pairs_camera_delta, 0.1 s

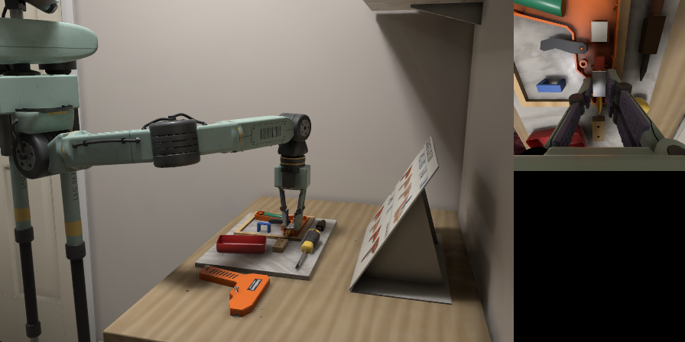R 91 130 1330, 0 98 21, 96 6 -28, 19. Camera 449, 0 -98 -21

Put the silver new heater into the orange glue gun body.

position x=+0 y=+1 z=+0 grip=+15
